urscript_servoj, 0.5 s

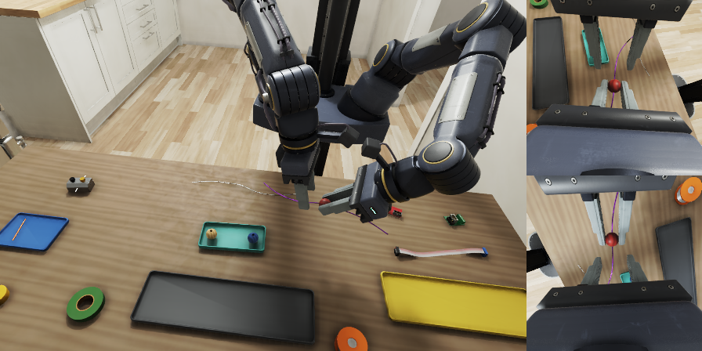R joints -15 52 6 66 -12 63 -59, 585 -8 143, 3 24 -97, 99 -12 0, 46. L joints 2 56 9 63 18 69 77, 589 37 131, -12 -70 -71, -98 17 0, 23. Torso joints 488. Camera 1005 -27 570, -72 -13 -68, -21 98 4
servoj([-0.2688, 0.9021, 0.1046, 1.1467, -0.2175, 1.1070, -1.0290]) # right
rq_move(148) # right
servoj([0.0324, 0.9731, 0.1613, 1.0917, 0.3209, 1.2002, 1.3488]) # left
rq_move(201) # left
set_torso([0.488])

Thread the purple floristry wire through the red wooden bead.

servoj([-0.1364, 0.7239, 0.1161, 1.2356, -0.2036, 1.1829, -1.1615]) # right
rq_move(103) # right
servoj([-0.0070, 1.0377, 0.1503, 1.0217, 0.3679, 1.0953, 1.4500]) # left
rq_move(255) # left
